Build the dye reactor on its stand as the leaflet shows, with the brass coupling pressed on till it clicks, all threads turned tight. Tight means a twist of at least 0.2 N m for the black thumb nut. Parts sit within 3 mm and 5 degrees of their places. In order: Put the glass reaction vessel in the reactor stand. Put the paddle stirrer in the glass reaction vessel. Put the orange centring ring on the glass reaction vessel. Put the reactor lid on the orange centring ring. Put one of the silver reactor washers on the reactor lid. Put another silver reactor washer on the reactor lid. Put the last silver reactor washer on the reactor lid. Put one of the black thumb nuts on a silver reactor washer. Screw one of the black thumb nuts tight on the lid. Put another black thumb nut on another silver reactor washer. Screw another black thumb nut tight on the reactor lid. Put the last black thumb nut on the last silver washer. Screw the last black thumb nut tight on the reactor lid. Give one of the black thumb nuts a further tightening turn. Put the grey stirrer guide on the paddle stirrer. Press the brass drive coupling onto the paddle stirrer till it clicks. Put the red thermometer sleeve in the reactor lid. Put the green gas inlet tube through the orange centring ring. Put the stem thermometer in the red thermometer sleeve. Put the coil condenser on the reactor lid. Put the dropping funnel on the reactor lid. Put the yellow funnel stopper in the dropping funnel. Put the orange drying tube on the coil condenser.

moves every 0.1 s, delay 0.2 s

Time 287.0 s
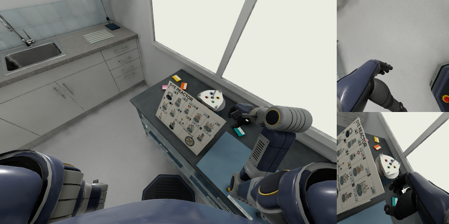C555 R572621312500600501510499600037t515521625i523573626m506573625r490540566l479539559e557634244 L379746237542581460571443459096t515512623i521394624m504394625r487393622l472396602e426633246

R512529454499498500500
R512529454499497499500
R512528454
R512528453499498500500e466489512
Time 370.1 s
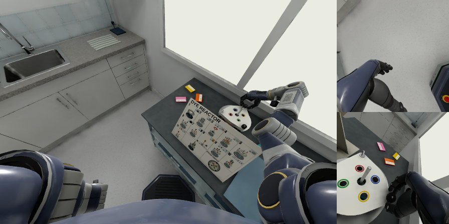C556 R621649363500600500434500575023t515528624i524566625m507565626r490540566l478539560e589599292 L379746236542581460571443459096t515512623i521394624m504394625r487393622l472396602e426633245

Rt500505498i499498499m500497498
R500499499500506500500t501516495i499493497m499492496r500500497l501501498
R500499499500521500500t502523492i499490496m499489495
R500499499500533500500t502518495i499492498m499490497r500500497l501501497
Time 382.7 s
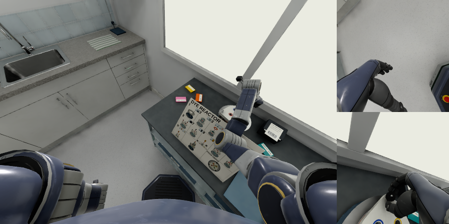C555 R621649364500600499589501545024t515528624i524567625m506567625r490542556l478542551e559619287 L379746236542581460571443459096t515512623i521394624m504394625r487393622l472396602e427633245

R501499499501448500500
R500499499501448501500
R500499499500447501500
R500500499500447501500
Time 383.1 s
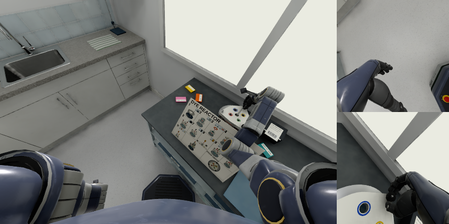C555 R621649364500600500531500595024t515528624i524566625m506567625r490542556l478542551e567620283 L379746237542581460571443459096t515512623i521394624m504394625r487393622l472396602e426633245

R501499499501449501500m500499500
R501498499501456501500
R500498499500462501500t500499500r500500501l500499501
R500499499500469501500
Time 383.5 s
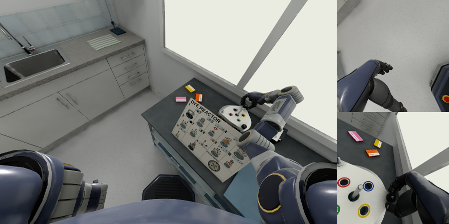C556 R621649364500600500458500591024t515527624i524566625m506566625r490542556l478542551e582608288 L379746236542581460571443459096t515512623i521394624m504394625r487393622l472396602e426633245

R500498498501483500500
Rm500501500r500500503l501499503
Ri500501500r500500504l501499504
Rr500499503l500499502
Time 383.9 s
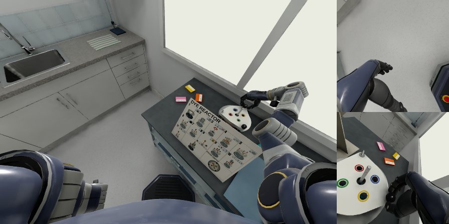C556 R621649363500600500434500575025t515527624i524566625m506566625r490541558l478540553e589599291 L378746236542581460571443459096t515512623i521394624m504394625r487393622l472396602e426633245

Rt500504500i500496500m500496500r500499506l500499505
hold
R500500499500501500500
Rt500504499m500498499
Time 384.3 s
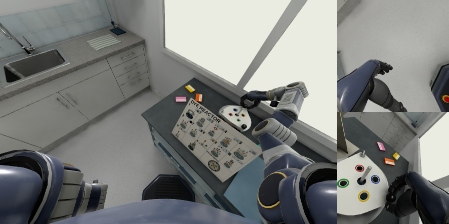C556 R621649363500600500434500575021t515529624i524564625m506565625r490540564l479539558e589599291 L379746236542581460571443459096t515512623i521394624m504394625r487393622l472396602e426633245

R500500499500506500500t501514496i499495498m500494497r500500498l500501498
R500500499500521500500t502522493i498491497m500490496r500500497l501500497
R499499499500533500500t502523491i498490496m500489495l501501497
R499499499500541500500t502523491i498489496r500500497l501501498
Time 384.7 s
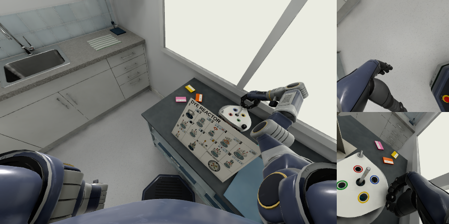C556 R621649363500600500446500584018t515531624i524563625m506564624r490540564l479539557e586604289 L379746236542581460571443459096t515512623i521394624m504394625r487393622l472396602e426633245

R499500499500548500500t503524491m499488495r500500497l501501498
R499499499500551500500l500500498
R500499499500552500500r500500497l500500498
R500500499500552500500l500500498e470511498
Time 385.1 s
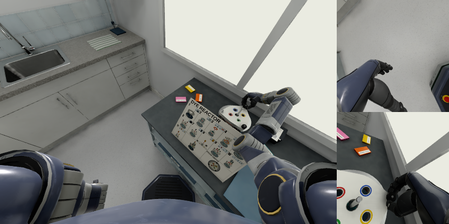C555 R621649363500600500512500599017t515532623i524563625m506564624r491540560l479540555e571619283 L379746236542581460571443459096t515512623i521394624m504394625r487393622l472396602e426633245

R500499499500553500500
R500499499500553500500i498488496r499501498l500501498
R500500499499553500500
R500499499499553500500
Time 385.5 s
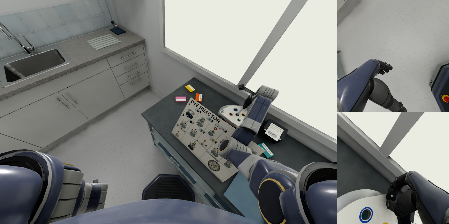C556 R621649364499600501585500553017t515532623i524563625m506564624r490541558l479541552e560621284 L379746236542581460571443459096t515512623i521394624m504394625r487393622l472396602e427633245

R501499498499553500500r500501499l500501499
R501499498500549500500
R500499498500542499500
R500499498499538500500r500502499
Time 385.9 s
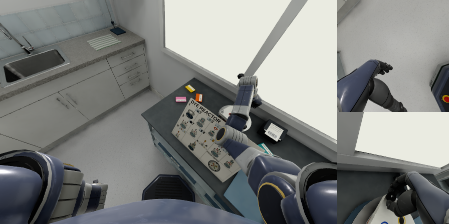C556 R621649364500600501599500489017t515532624i524563625m506564624r490542556l478542551e559610296 L379746236542581460571443459096t515512623i521394624m504394625r487393622l472396602e427633245

R500499497499527500500t503521493i498489497m500490496
R500499497500512500500t503523491i498488496m500489495
hold
hold
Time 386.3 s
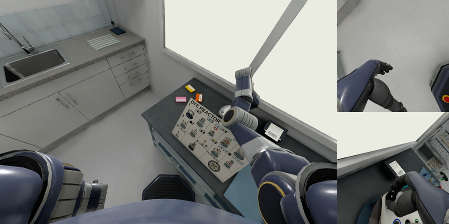C556 R621649363501600500588499452017t516532624i524563625m506564624r490543556l478542551e564597304 L379746236542581460571443459096t515512623i521394624m504394625r487393622l472396602e426633245

Rt502522491m500489496
R500499498500499500500t501511496i499494498m500495498
R500499498500495500500t499500500i500501500m499500500
R500499498500482501500t500499500i500502500m500502500
R500499498501469501500t500498500i500503500m500503500
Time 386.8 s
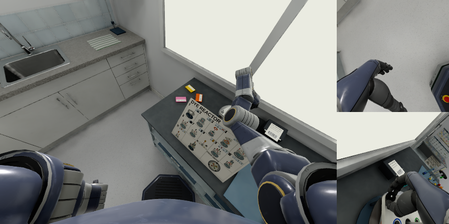C556 R621649363501600500589499454019t516530624i525564625m506564624r490543556l478542551e563598304 L379746236542581460571443459096t515512623i521394624m504394625r487393622l472396602e426633245

R499500498501461500500
R500500498500455500500
R501500499500450500500m500499500
R501500499501448500500
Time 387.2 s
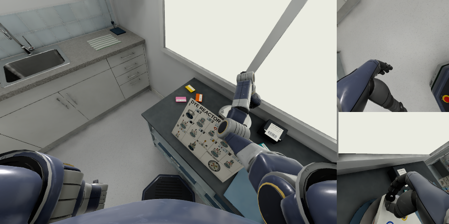C556 R621649364500600500600500498023t516528624i525567625m506567624r490543556l478542551e559614293 L379746236542581460571443459096t515512623i521394624m504394625r487393622l472396602e427633245

R500499499501447500500
R501499499501447500500
R501499499501447500500
R500499499501448500500
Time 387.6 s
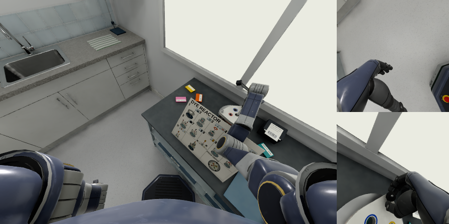C555 R621649363500600499572501570023t516528624i525567625m506566625r490543556l478542551e562621283 L379746236542581460571443459096t515512623i521394624m504394625r487393622l472396602e426633245

R500499499501448501500
R500500499500447501500
R500499499500449501500
R500498499501456501500
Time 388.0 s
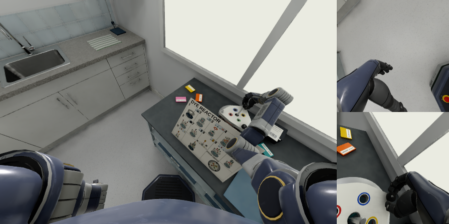C555 R621649363500600500501500600023t516528624i525567625m506566625r490543556l478542551e574615285 L379746237542581460571443459096t515512623i521394624m504394625r487393622l472396602e426633245

R500498499501462501500
R500499499500469500500t499500500
R500499499500483500500
hold
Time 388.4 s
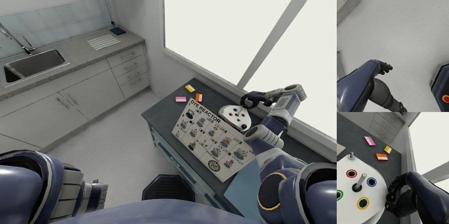C555 R621649364500600500441500581024t516528624i525567625m506566625r490543556l478542551e588600291 L379746236542581460571443459096t515512623i521394624m504394625r487393622l472396602e426633245

hold
Rt499500501i499499501m500500501r500498505l500498504
R499499498500501500500t499503501i499496501m500497501r500497510l501497509
Ri499495500m500496500
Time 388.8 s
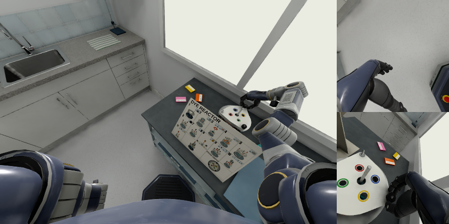C556 R621649364500600500434500575024t516528624i525567625m506566625r490543556l478542551e589598292 L379746236542581460571443459096t515512623i521394624m504394625r487393622l472396602e426633245

R500499499500504500500t500505499i499497499m500497499
R500499499500517500500t501516495i499494498m500493497r500500499l500501499
R500500499500531500500t503525491i498489496m499489495r500500497l501500497
R499499499500540500500t503526490i498488496m499488495l501500497
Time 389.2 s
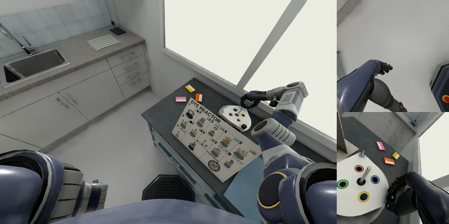C556 R621649363500600500439500579020t515529625i524564625m506565625r490540565l479539559e586603290 L379746236542581460571443459096t515512623i521394624m504394625r487393622l472396602e426633245

R499499499500547500500t503527489i498486495m499486494r500500497l501500497
R499499499500551500500t503526490r500500497
R500499499500552500500l500500498
R500499499500552500500t504525490r500500497l500500498
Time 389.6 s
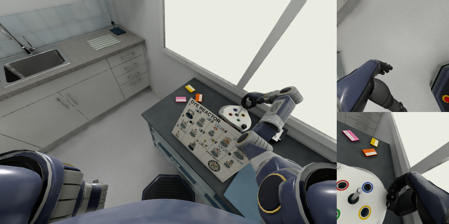C555 R621650363500600500498500600017t514532624i524563625m505564625r490540561l479539556e572618283 L379746236542581460571443459096t515512623i521394624m504394625r487393622l472396602e426633245

R500499499500552499500t504524491i497487496m500487495l500500498
R500499499500553499500t504523492i497488496r500501497l500501498
R500499499500553500500t504522492m500488495
R500499499499553500500t503520493i498488496l500501499
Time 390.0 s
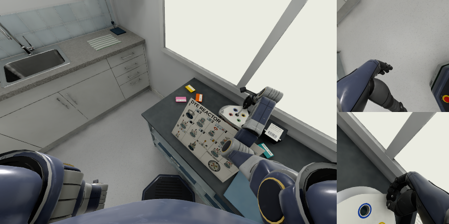C556 R621649363500600500576500565017t514532624i524563625m506564625r491540558l479540553e561621283 L379746236542581460571443459096t515512623i521394624m504394625r487393622l472396602e427633245

R500500499499553500500t503519494m500489496r499501499l500501499
R500499498500550500500i498489497
R500499498500544500500t502519494m500490496r499501499l500501499
R500500498499539500500t502518494i498490497m500491496r500502499
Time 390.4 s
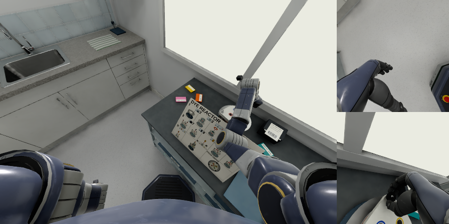C556 R621650364500600501600500501017t515531624i524563625m506564625r490541557l478541552e559611295 L379746236542581460571443459096t515512623i521394624m504394625r487393622l472396602e426633245

R500499498499530500500t501516495i498491497m500492497
R500499497500515500500t501515495i499492497
Rt501514495m500493497
hold
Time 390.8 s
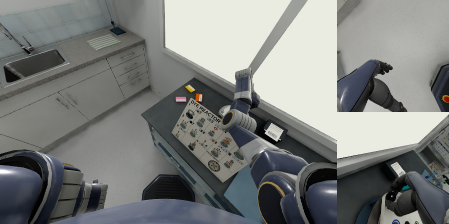C556 R621649364501600500588499452017t515531624i524563625m506564625r490543556l478542551e564597304 L379746236542581460571443459096t515512623i521394624m504394625r487393622l472396602e426633245

Rt502519493i498491497m500491496
R499499498500499501500t501511497i499495498m500495498
R499499498500498501500t500501500i500499500m500499500
R500499498500491501500t500498500i500501500m500501500
R500499498500477500500t499497500i500503500m500503500
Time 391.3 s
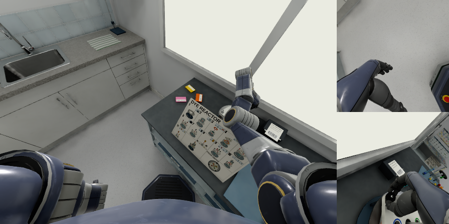C556 R621650363500600500588500452018t516530624i524563625m506564625r490543556l478542551e564598304 L379746236542581460571443459096t515512623i521394624m504394625r487393622l472396602e426633245

R499499498501466500500t499497500i500503500m500503500
R499499499501458500500m500503500
R500500499500452500500t500499500m500501500
R501500499500449500500
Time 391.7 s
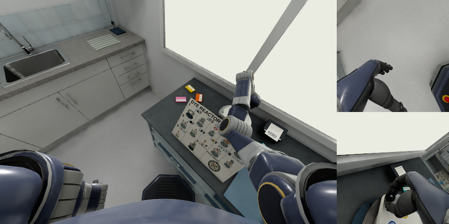C556 R621649363500600500599500488025t515527624i525567625m506567625r490543556l478542551e559612294 L379746236542581460571443459096t515512623i521394624m504394625r487393622l472396602e427633245

R501500499500448500500
R501499498501447500500r500499501l500500501
R501499498501447500500r500499502
R501499499501448500500
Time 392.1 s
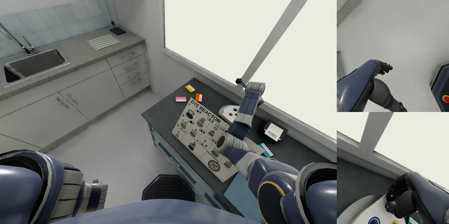C555 R621650364500600499580501561026t515526624i525567625m506567625r490543556l478542551e561621283 L379746236542581460571443459096t515512623i521394624m504394625r487393622l472396602e426633245

R501500500500448501500l500499501
R501500500500447501500r500500501
R501499499501447501500i499500500r500500502l501499502
R500498499501452501500r500498503l501499504
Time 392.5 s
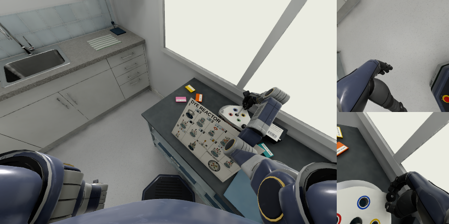C555 R621650364501600499503501600026t515526624i525567625m506567625r490542558l478541552e573617284 L379746237542581460571443459096t515512623i521394624m504394625r487393622l472396602e426633245

R500498499500459501500r500497504
R500498499500463501500m500501500r500498504l500500503
R500498498500474501500r500499503l500500503
R500499498500489501500r500500502l500500502
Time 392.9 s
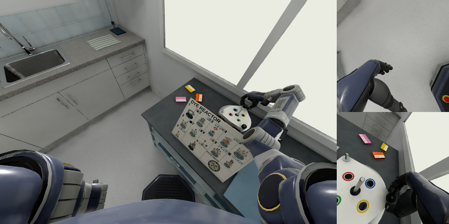C555 R621650364500600500447501585026t515526624i524567625m506567625r490540561l478540556e587602290 L379746236542581460571443459096t515512623i521394624m504394625r487393622l472396602e426633245

Rr500500502
R499499498l500500501
hold
Rr500501501l501499501
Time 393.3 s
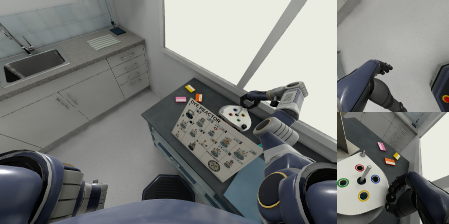C556 R621650363499600500434500575026t515526624i524567625m506568625r490539564l478540558e590598291 L378746236542581460571443459096t515512623i521394624m504394625r487393622l472396602e426633245

Rt500504500i500495500m500495500
R500499499500501499500
Rt500504500m500495500
R499499499500501500500t500505499i499498499m500498499
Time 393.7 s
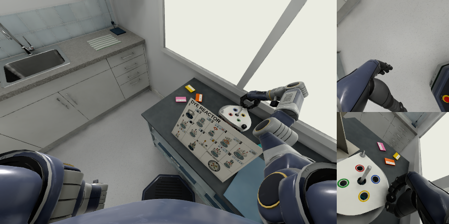C556 R621649363500600500434500575022t516528624i524564626m506565625r490540566l479539559e589598291 L379746236542581460571443459096t515512623i521394624m504394625r487393622l472396602e426633245

R500499499501511500500t501516495i499493498m500494497r500500498l500500498
R500500499501527500500t502526490i498489496m499489495r500500497
R500499499500537500500t503526490i498488496m499488495l501500497
R499499499500544500500t503526490i498486495m499487494r500500497
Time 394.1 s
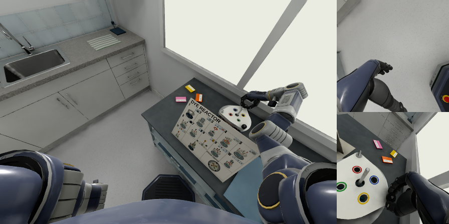C556 R621650363500600500450500587018t515531624i524563625m506565625r490540564l479539558e584606289 L378746236542581460571443459096t515512623i521394624m504394625r487393622l472396602e426633245

R499499500500549500500m500486494r500500497l501501497
R500499499500552500500
R500499499500552500500m500487495r500500497l500500498
R500499499500552500500l500500498
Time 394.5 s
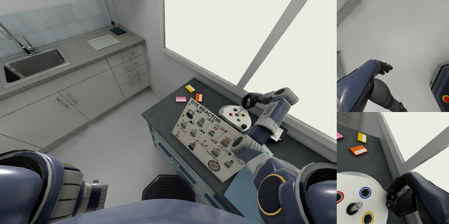C556 R621650363500600500520500598017t515531624i525562625m506564625r490540561l479540555e570619282 L379746236542581460571443459096t515512623i521394624m504394625r487393622l472396602e426633245

R500499499500553500500r500501497l500500498
R500499499500553500500
R500499498499553500500
R500499498499553500500r499501499l500501499
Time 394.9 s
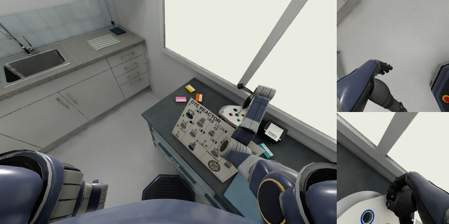C556 R621650364499600501583500555017t515532624i525562625m505564625r491541558l479540553e561621284 L379746236542581460571443459096t515512623i521394624m504394625r487393622l472396602e427633245

R501499498499552500500
R500499498499547499500
R500499498500541499500r500501499l500501499
R500499497500535500500
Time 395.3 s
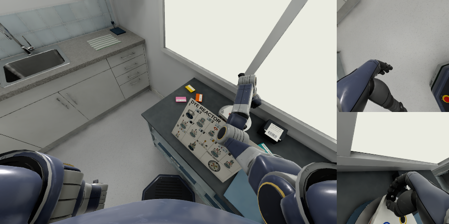C556 R621650364500600500598500483017t516532624i525563625m505564625r490541557l479541552e560609297 L379746236542581460571443459096t515512623i521394624m504394625r487393622l472396602e426633245

R500499497500521501500
hold
Rt502524491r500501500
hold
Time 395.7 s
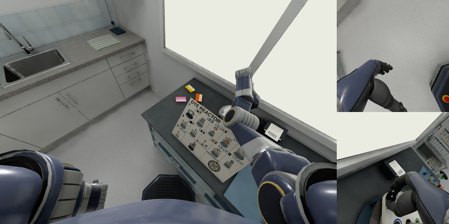C556 R621650364500600500587500451017t516532624i525562625m505564625r490542556l478542551e564597304 L379746236542581460571443459096t515512623i521394624m504394625r487393622l472396602e426633245

Rt501518494i497490497m500491496
R499499497500499500500t500506498i499497499m500497499
R499499497500495500500t500499500i500501500m500501500r500499500
R499499498500482501500t500498500i501502500m500502500
R500499498500469501500t499498500i500503500m500504500
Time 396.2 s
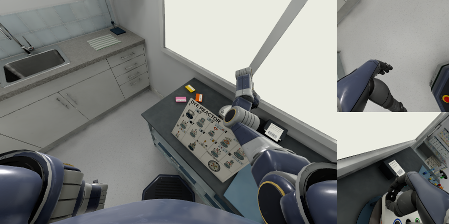C556 R621650363501600500588499452018t517530624i524564625m505564625r490543556l478542551e564599304 L378746236542581460571443459096t515512623i521394624m504394625r487393622l472396602e426633245

R500500498500461500500
R500500499501455500500m500501500
R500500499501450500500t500498500r500499502l500499501
R501500498500448500500l500498502
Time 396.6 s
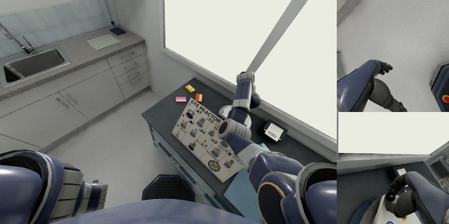C556 R621650364500600500600500499024t516528624i525567625m505568625r490542556l478542551e560614292 L379746236542581460571443459096t515512623i521394624m504394625r487393622l472396602e427633245

R501499498500447500500t500499500r500500503l500499503
R501499499501447500500r500500503l501499503
R501499499501448500500
R501499499501448501500
